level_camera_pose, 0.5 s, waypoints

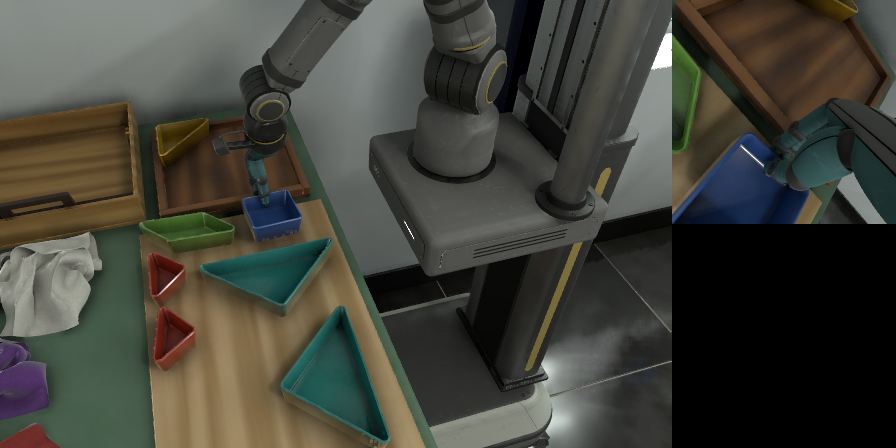R -126 653 756, 13 93 -35, -33 37 87, 0, tips 13 32 104, 19 44 106, 7 44 105. Base. Camera 1486, 0 69 73, 100 0 0
R469663439513593465467537587000t500500500i500500500m500500500 B500500500

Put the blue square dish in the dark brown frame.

R469656439513593465467538587000t502519492i498490496m498491495
